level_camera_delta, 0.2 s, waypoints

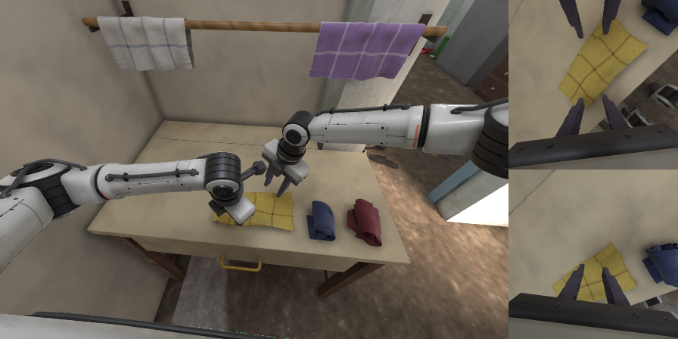R 64 509 368, -14 99 10, 69 17 -70, 43. L -63 509 271, -3 98 21, 70 17 -69, 44. Base. Head 6 49. Camera 1359, 0 75 66, 100 0 0

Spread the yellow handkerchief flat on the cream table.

R489502508499482496500 L511502502498483495500 B500500500
